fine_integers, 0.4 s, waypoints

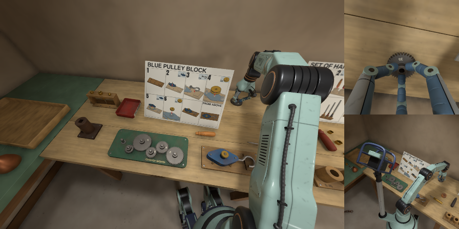R 531 -316 25, -1 0 -100, 63 78 0, 18, tips 0 -17 145, 15 9 145, -15 9 145. Base. Camera 67 196 557, 62 -12 -78, -19 -98 0
53071,-31585,2494,-10491,-29550,36,1816,0,-1693,14518,1490,885,14503,-1464,859,14530,0,0,0

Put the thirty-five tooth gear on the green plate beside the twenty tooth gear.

53015,-31573,5622,-10493,-29556,39,318,0,552,13161,-1285,-816,12329,1442,-833,12333,-3,19,-1
